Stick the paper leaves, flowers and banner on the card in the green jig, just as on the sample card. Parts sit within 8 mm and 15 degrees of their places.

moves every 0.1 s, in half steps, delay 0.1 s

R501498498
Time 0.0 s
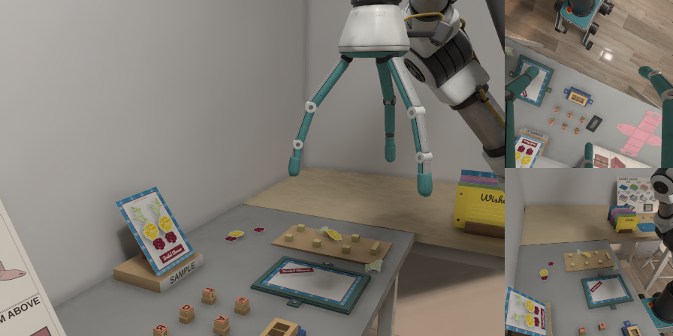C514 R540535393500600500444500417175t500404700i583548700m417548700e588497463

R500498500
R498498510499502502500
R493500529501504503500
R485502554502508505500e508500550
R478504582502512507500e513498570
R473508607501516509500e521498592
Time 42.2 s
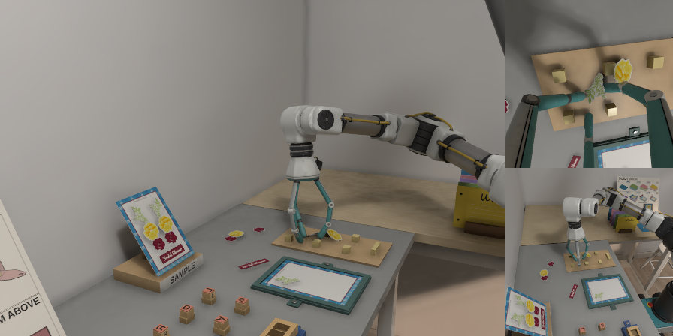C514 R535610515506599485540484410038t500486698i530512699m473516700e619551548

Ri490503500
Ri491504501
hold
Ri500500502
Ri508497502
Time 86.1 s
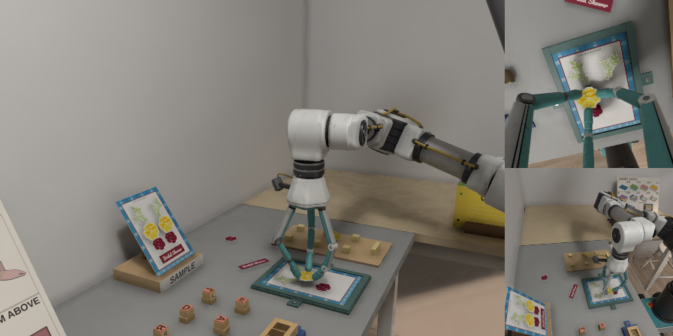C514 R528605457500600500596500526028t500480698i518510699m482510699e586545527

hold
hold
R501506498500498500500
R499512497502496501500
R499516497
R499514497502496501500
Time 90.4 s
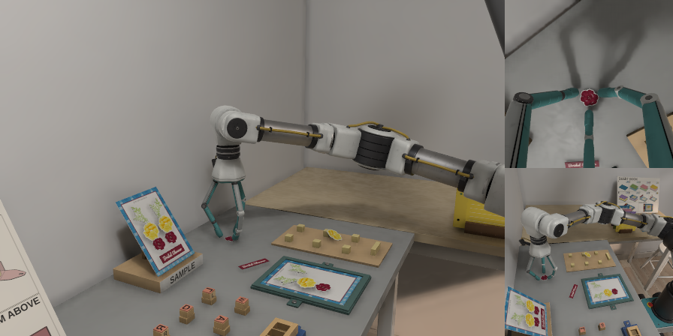C514 R486610521500600500600500497035t500475699i520511699m479512698e577554520

Rt500499500
hold
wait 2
Rt500502500i498499500m502499500
Rt500504500i496498500m503498500
Rm503498500
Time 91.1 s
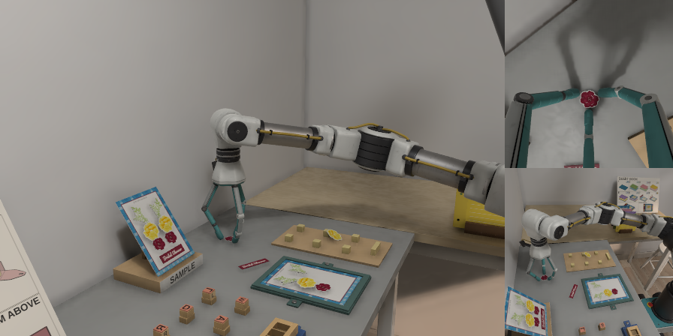C514 R486612521500600500600500497034t500477699i520512699m480511699e577554520

Rt500504500i496498500m503498500
Rt500504500i497498500m503498500
Rt500499500i497498500m504498500
Rt500501500i498499500m502499500
Rt500505498i495497498m505497498
Rt500505499
Rt500504499i494497498m506497498
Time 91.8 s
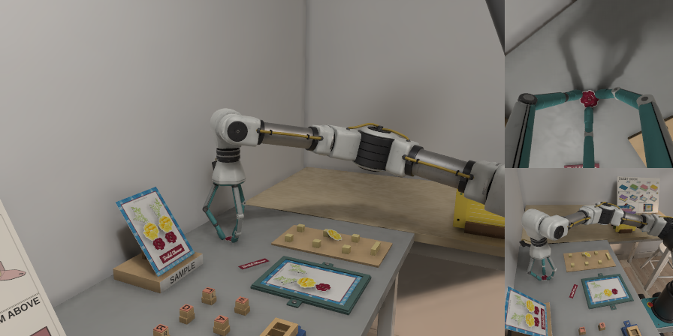C514 R486612521500600500600500497024t500482698i516509699m483509699e577554520

R501496496e496496494
R506488491500506500500m503498500
R516476482500516500500
R538468459500542500500
R563464434500568500500
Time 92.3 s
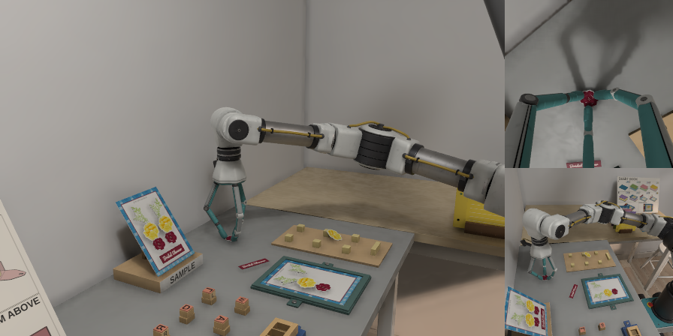C514 R487610519500600500600500492020t500484698i514508698m485508699e578553521

R584470413500592500500e553482551
R595476400500606500500e558476549
R602482394501616498500e555472541
R606486389499620497500e552474536
R606490389498622499500e544468526
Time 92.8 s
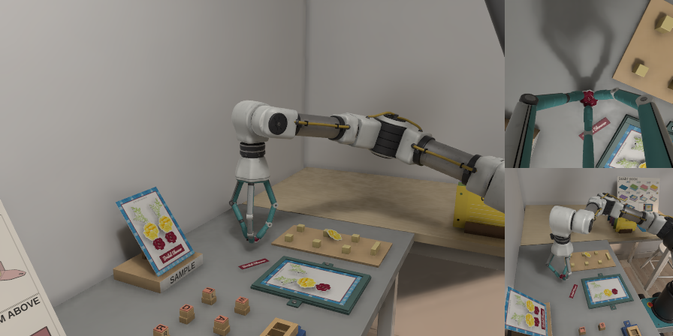C514 R503605502499600501576501435020t500484698i514508698m485508699e589548530

R608492390498622499500e541466521
R608492390498622499500e536460512
R606494389496622499500e531462508
R606498389496620499500e526456500
R603500392497618497500e520454493
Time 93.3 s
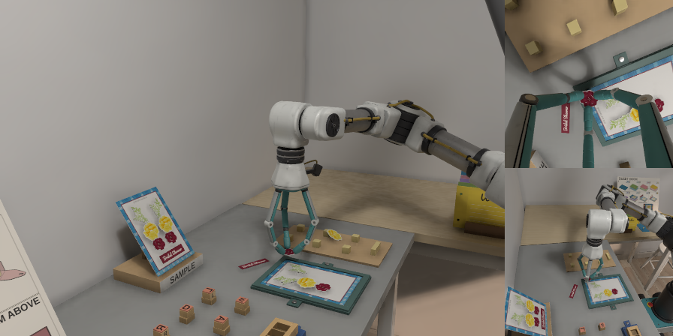C514 R523604481499600501505501400019t500484698i514508698m485507699e597540534

R595502402499608497500e517454490
R581506414499594497500e513460490
R562510436498570499500
R542510459498548499500
R524506477498528499500
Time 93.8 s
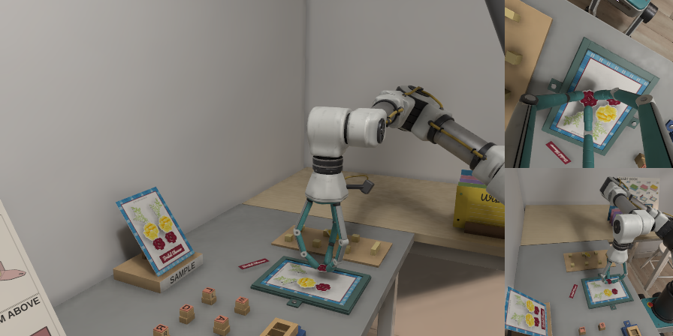C514 R539605464500600501444500417019t500484698i514508698m485507699e601531532

hold
R505500493
hold
hold
hold
R500506496500498500500
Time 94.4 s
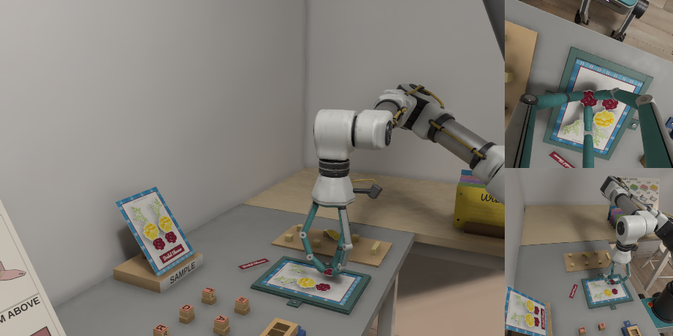C514 R541606462500600500437500422019t500484698i514508698m485507699e601530531

R500512494500496500500
R500516494
R500516496
R501514498
R501512498
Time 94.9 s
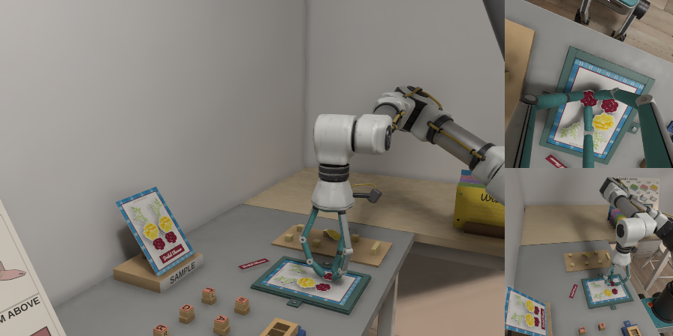C514 R541608462500600500438500421019t500484698i514508698m485507699e600531531

R501508498
hold
hold
R501498498
hold
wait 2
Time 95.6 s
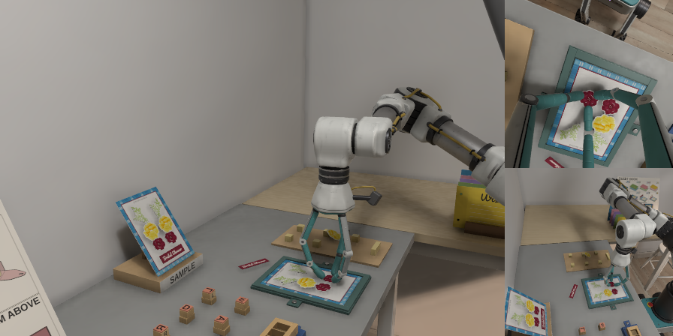C514 R541609462500600500438500421019t500484698i514508698m485507699e600532532

hold
R501500498t500499500i499500500m501500499
R501504496t500494501i504503501m497503500
Rt500490501i508505501m493505501
Rt500490501i509506501m492506501
Rt500494501i508505501m493504501
Ri505503501m495503501
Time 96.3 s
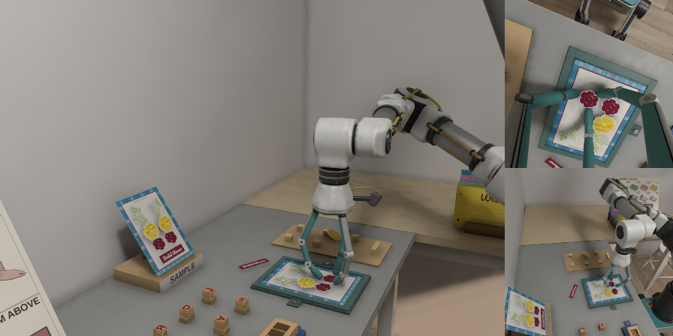C514 R541610462500600500438500421034t500476699i520512699m480511699e600532532

R499498497t500497501i504502501m496503501
R501492498
R502482501
R503470503500502500500i501500500
R512456524500512500500t500501500i499499500m502499500
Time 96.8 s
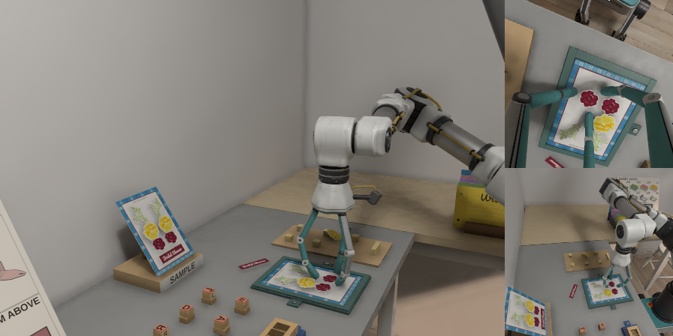C514 R541609462500600500438500421045t500472700i525515700m475515700e600532532

R521444551500526500500i498499500
R531442579500538500500e578480535
R539444597500546500500m501499500
R542456601501548498500
R539468593501546498500
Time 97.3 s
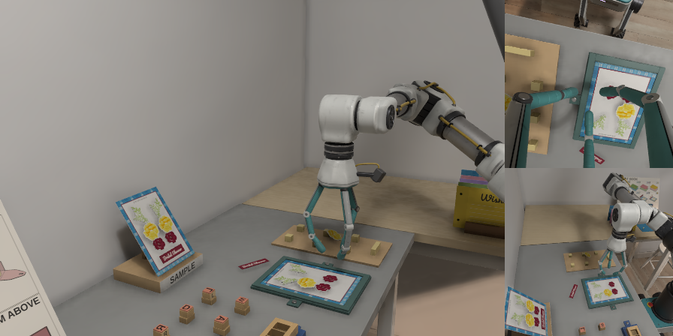C514 R546599474500600499424499435041t500473700i523513700m477514700e611528536

R530482572503536499500
R521494549503524499500
R511500526502514501500
R506502511
hold
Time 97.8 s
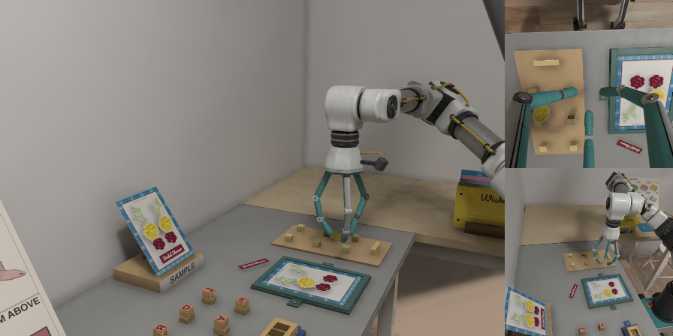C514 R551596487500600500412500452041t500473700i523513700m477513700e623529542

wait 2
R499498497
R498498499 B499500500
R493498502 B497500500
R490498504 B495500500
R486496507 B492500500
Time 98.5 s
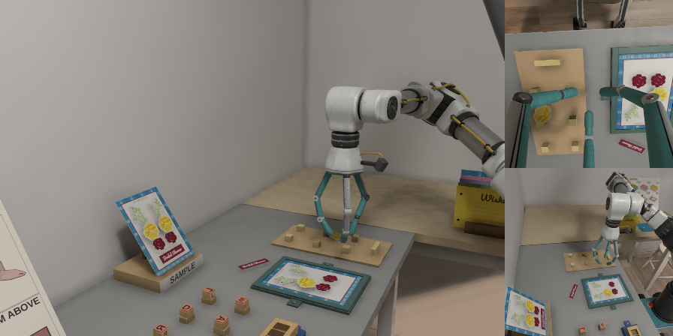C514 R551597487500600500412500453041t500473700i523513700m477513700e625530541

R481498510 B490500500
R478498513e490504498 B488500500
R473498515 B487500500
R467498517 B485500500
R467496519 B485500500
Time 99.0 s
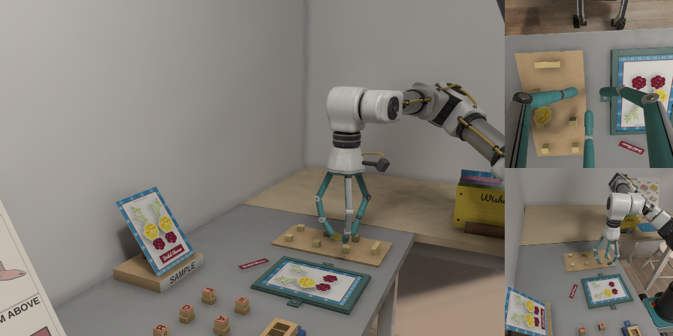C514 R552597486500600500412500453041t500473700i523513700m477513700e627530538

R466496521 B484500500
R466498521 B485500500
R466498521 B485500500
R468498520 B486500500
R472498517 B487500500
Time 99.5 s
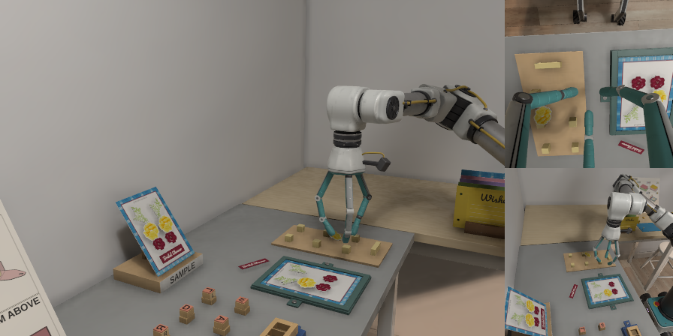C514 R552597486500600500412500453041t500473700i523513700m477513700e631532532

R475498514 B489500500
R478498511e488502497 B492500500
R482498508 B494500500
R487498506 B496500500
hold
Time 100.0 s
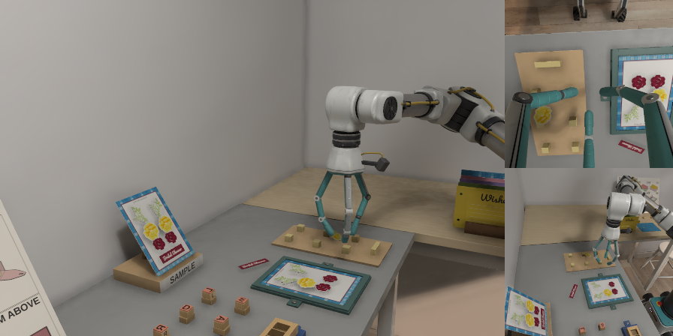C514 R551597487500600500412500453041t500473700i523513700m477513700e633532529

hold
hold
hold
hold
R502486501501502503500
R504478510502506505500
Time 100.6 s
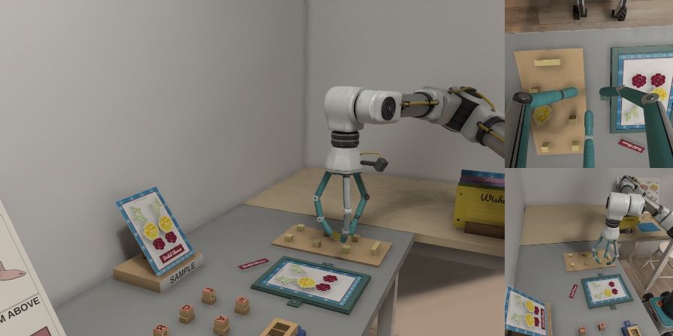C514 R551597487500600500412500453041t500473700i523513700m477513700e632532529

R515478538508518518500
R525488568513532531500
R532504594517544543500
R535520606517548550500e635546551
R531530601515546549500
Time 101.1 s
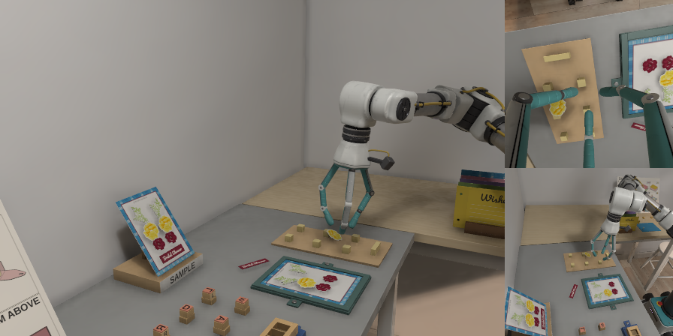C514 R553594496487599507407490465041t500473700i523513700m477513700e644533533

R526534588511538543500
R517530560506528533500
R508526540505518521500
hold
R500506506502504505500
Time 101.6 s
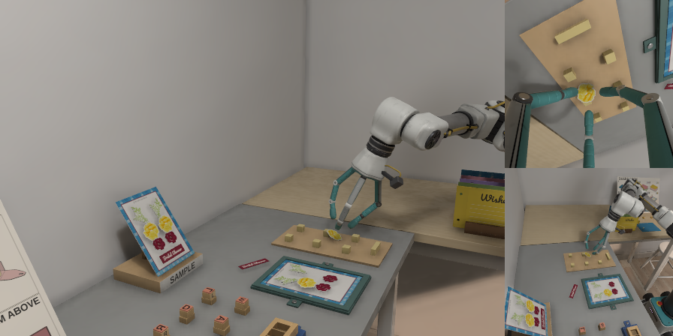C514 R556600514465591519407467487041t500473700i523513700m477513700e663543540

R500502500
hold
hold
hold
R496510500
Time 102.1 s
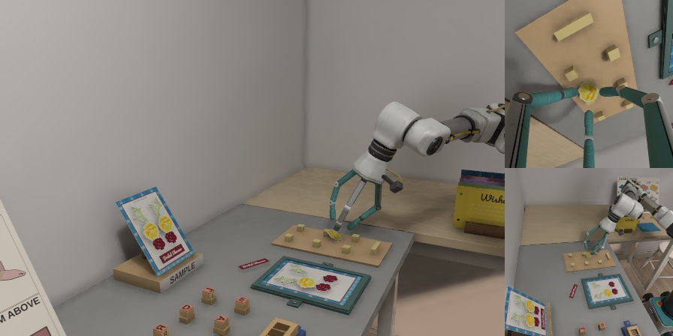C514 R556601515463590521407465488041t500473700i523513700m477513700e665544541

R492524503
R489534506499500502500
R487532506500498506500
R490524504
R495518502e506510502
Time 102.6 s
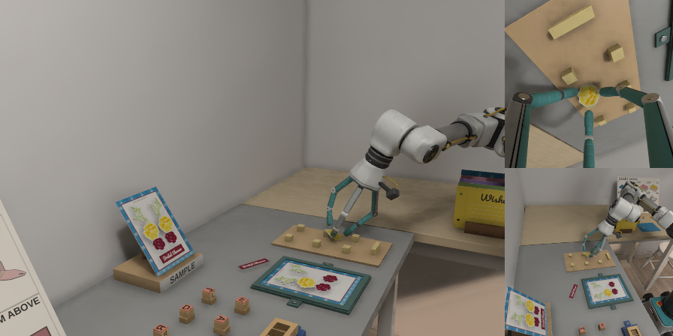C514 R554606516461590521408463488041t500473700i523513700m477513700e664546541

Re504506501
hold
Rt500499500
hold
hold
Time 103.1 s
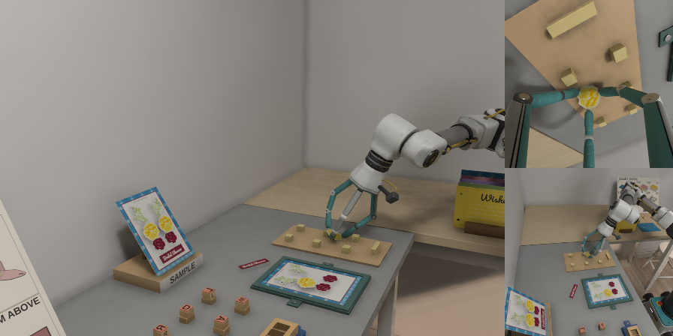C514 R554608517460590521408462487039t500475699i523513700m477513700e665547542

Rt500498501
hold
R497502497500502496500t500497501
R497502497501502492500
hold
Rt500497501
Rt500496501
hold
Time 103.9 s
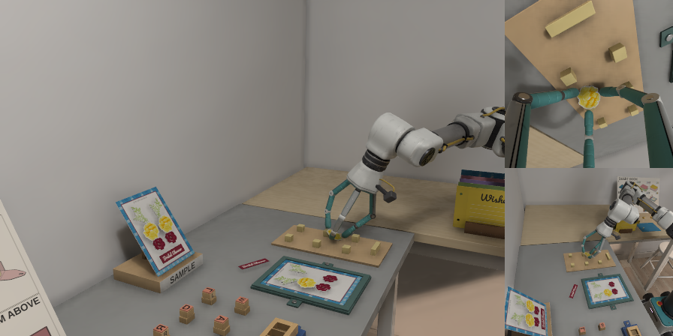C514 R553608517464591521407466488039t500475699i523513700m477513700e662546541

hold
Rt500503501i495497500m505497500
Rt500504501
Rt500504500i495497500m505497500
R501500498t500502499i497498499m503498499
Rt500507498i492495497m509495497
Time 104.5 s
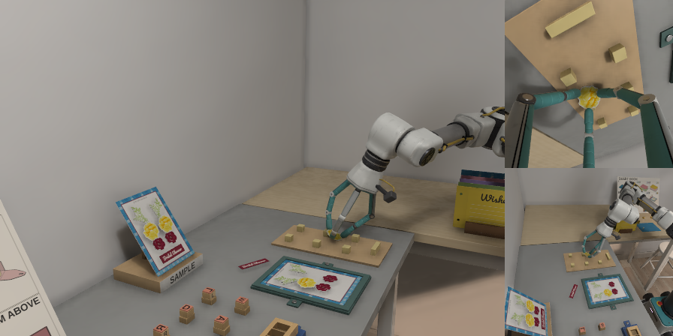C514 R553608516464591521407466488031t500478700i519511700m481511700e662546541

hold
hold
R501498498
R503490493
R506476485499502497500
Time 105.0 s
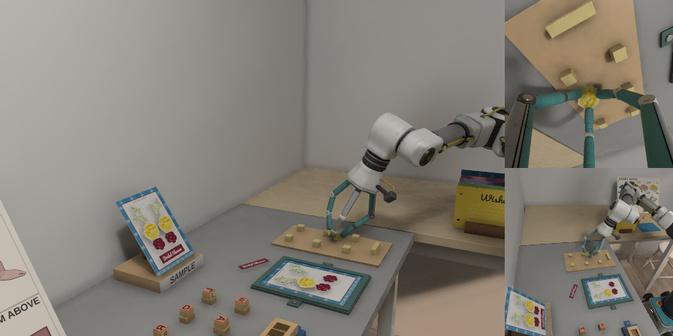C514 R554608517464591521407466488027t500480699i517511699m483510699e662546541

R497464460493510495500t500503499i495496498m506496498
R481454424483524489500t500502500i496497499m505497499e430448476
R459456387475536482500e384434461
R440466358469546475500
R429478343468552472500e332440429
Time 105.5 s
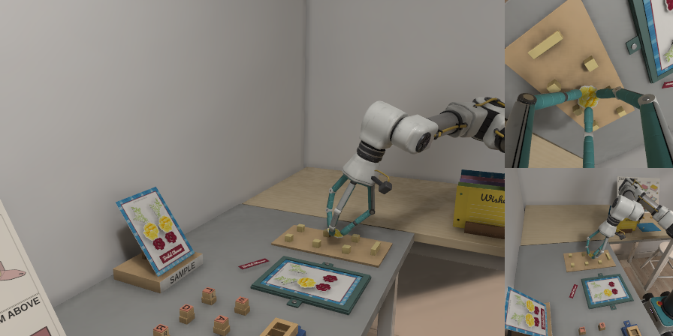C514 R551602505472594517404471503027t500480699i517510699m482510699e654539538

R422494338469556470500t500503499i495497499e329452415
R424502345472554472500t500504499i494496499m506497498e343468414
R432510361476548473500i493496498m507496498e363486418
R447516391483538478500t500504499e394498432
R463522425489526485500
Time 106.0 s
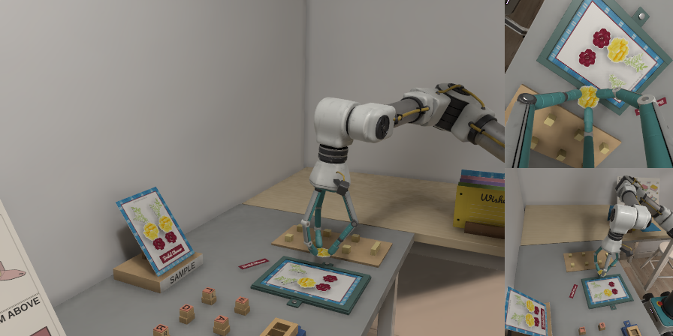C514 R538602475494600504409493540027t500480699i517510699m482509700e622529523

R479518455493516491500i495496498m506497498
Rt500502499i496497498m505498498
hold
hold
Ri496497499
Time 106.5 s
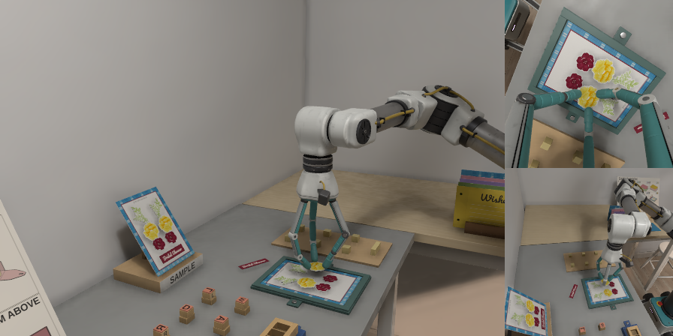C514 R534605468500600500413500549027t500480699i517510699m483510699e612530516

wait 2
R499506497
R496512499
R496516499500498500500
R497516497
R499514497
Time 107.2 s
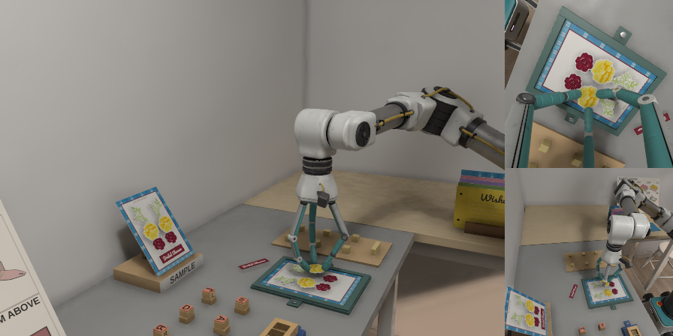C514 R534607468500600500412500548027t500480699i517510699m483510699e612531516

R501512498
R501508498
hold
Rt500504500i495497499m505497499
Rt500504499i494496498m506497498
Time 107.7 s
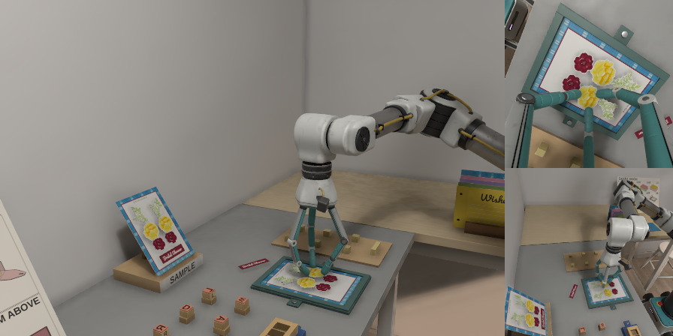C514 R533608468500600500412500548027t500479699i517510699m483510699e611532517

Rt500505499i493496498m507497498
hold
R501498498
hold
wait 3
R501500498t500503499i496497499m505498499
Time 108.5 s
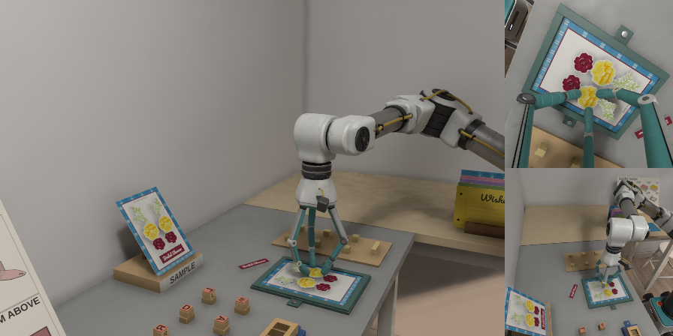C514 R533608468500600500412500548027t500479699i517510699m483509699e611532517

R501502498t500498500i501501500m499501500
R501504498t500494500i506503500m494504500
Rt500493501i507504501m493505501
Rt500493501i507504501m493504501
R503502497t500493501i502501500m498501500
R503498497t500493501
R501492496
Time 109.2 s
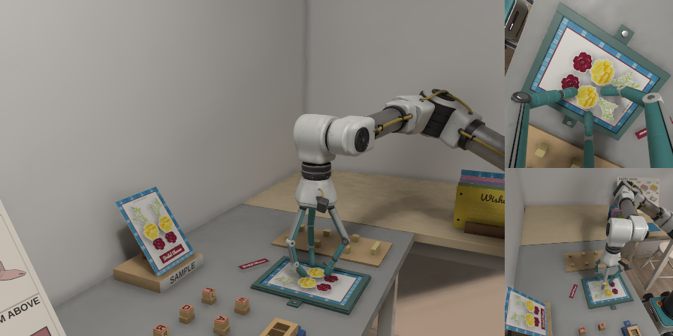C514 R533609468500600500412500548043t500472699i524514699m476514699e611532517

R499482497502494501500
R496472500502486501500t500501500
R485468505502462501500t500503500
R472470510500436500500
R460476514500408500500t500502500e475524492
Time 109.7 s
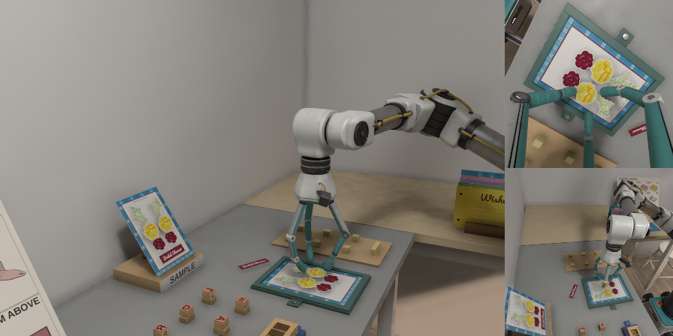C514 R532605469500600500407500538043t500471700i524514699m476514699e611532516

R454482518500392500500e470530490
R451486519500382500500e468534489
R451488521500378500500e464540488
R449492521500374500500e463540485
R449494521502374501500e462540483
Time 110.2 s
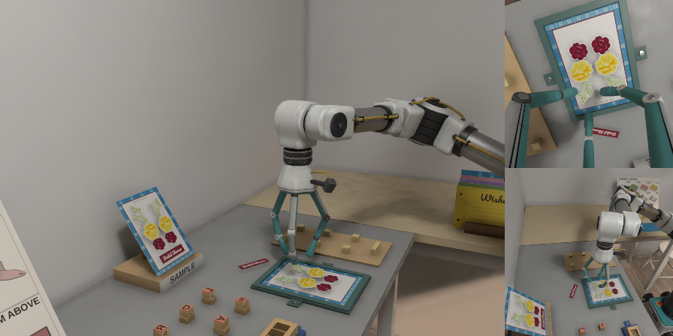C514 R523602473500600500406500466042t500472700i524514699m476514699e606537515

R449494521501374503500e462536481
R449496521502374501500e464534477
R448498522500374500500e465532475
R449500521500374500500e462528470
R451500521500376500500
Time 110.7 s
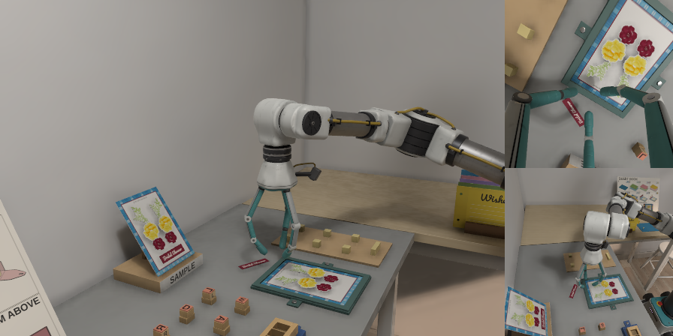C514 R513602477500600499463500407042t500472700i524514699m476514699e599543511

R451502521502376501500
R454504518501386503500
R459508516501400503500
R470510512501422503500e477518478
R480510507502446501500e484510481
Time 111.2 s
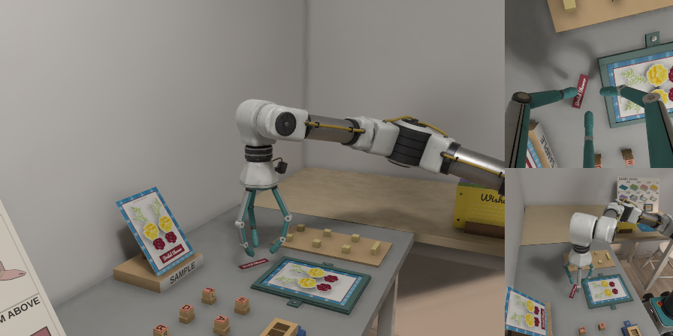C514 R503603482500600499542499409042t500472700i524514699m476514699e591549504

R488506504502468501500
hold
hold
hold
hold
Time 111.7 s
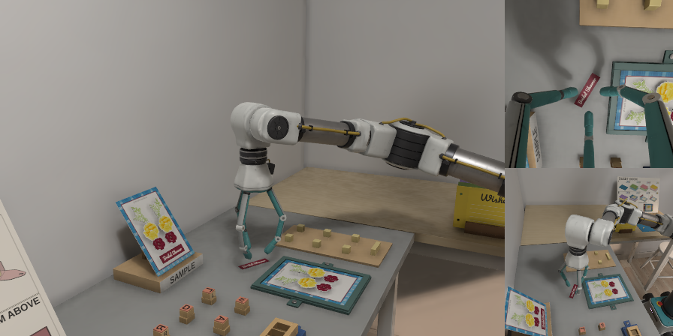C514 R502604483500600500554500416042t500472700i524514699m476514699e590549503

hold
R503512499t500505500i497498500m503498500
R503528499i496498500m504498500
R501538498496500499500i496498500
R501538498493500495500t500504499i496498499m504498499
R501528498t500507498i492496498m508495498
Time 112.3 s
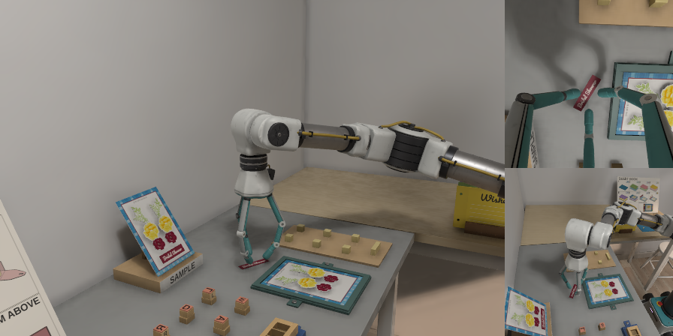C514 R502609483501600499554498416032t500478699i519511699m480511699e590552504

R501518496t500499500i500500501m500500501
R501510496
Rt500496501i504502501m496502501
hold
hold
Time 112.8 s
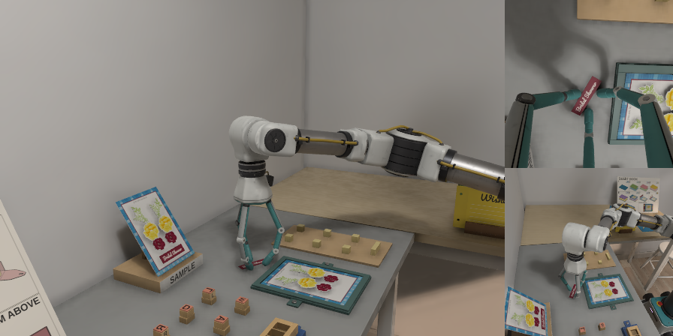C514 R502612483502600497554497416031t500479699i519511699m480511699e590553504

Rt500498501
hold
Rt500501501i498499500m502499500
Rt500507500i493496500m507496500
Rt500501500i499499500m501499500
R501502496t500506498i493496498m507496498
Rt500506498i493496497m507496497
hold
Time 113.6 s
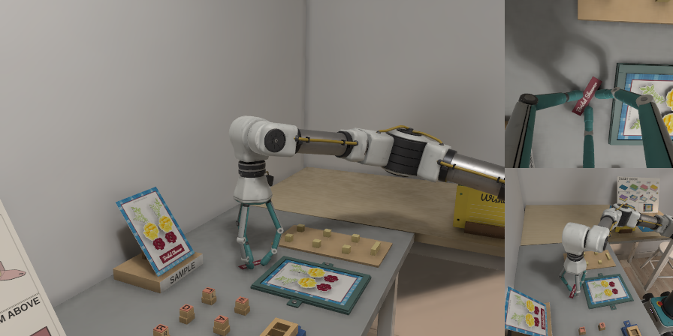C514 R502612483502600497554497416022t500482699i515509699m485508699e590553504

Rt500505499i496497499
R501498496m503497499
R502494494t500505499
R507484492500498500500i497497499m504497499
R519472486500494500500
